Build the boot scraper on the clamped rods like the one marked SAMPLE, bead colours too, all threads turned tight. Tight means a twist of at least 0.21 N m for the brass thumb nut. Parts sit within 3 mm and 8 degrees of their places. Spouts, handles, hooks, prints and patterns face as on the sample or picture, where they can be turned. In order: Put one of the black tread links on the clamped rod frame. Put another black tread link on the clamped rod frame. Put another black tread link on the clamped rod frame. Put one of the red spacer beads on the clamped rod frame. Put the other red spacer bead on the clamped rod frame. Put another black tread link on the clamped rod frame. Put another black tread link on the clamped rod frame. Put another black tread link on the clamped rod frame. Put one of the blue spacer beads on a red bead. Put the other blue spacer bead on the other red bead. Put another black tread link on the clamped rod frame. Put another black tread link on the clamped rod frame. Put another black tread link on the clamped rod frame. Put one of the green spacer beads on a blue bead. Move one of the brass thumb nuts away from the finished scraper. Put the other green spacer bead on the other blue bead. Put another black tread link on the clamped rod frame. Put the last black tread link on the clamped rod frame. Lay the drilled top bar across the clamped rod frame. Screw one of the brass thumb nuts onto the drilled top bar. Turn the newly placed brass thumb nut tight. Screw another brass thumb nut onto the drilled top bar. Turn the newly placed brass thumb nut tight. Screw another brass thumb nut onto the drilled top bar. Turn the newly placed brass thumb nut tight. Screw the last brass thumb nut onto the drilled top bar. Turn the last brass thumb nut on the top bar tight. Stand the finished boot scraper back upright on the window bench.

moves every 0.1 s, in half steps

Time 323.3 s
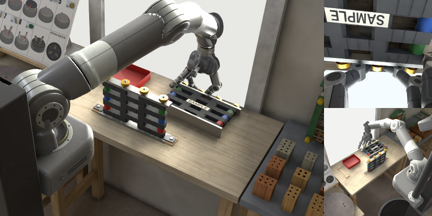C539 R553777618502600504414500552023t500474675i530606671m500521676r470598675e513661537

R499488496
R496480495t500521492i500501499m500472488r500498501e505488489
R496472495
R498466494t500519492m500473488r500498501
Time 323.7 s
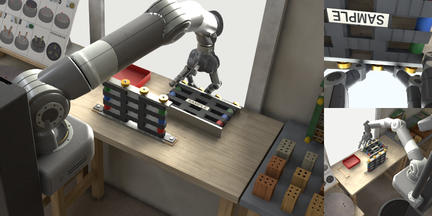C539 R553775617502600504414500551023t500475675i530605672m500522677r470596676e513660535

R497464492t500518493m500474489
R497464492t500517494m500475489r500499500
R498474494t500516494
R499484496t500517494m500474489
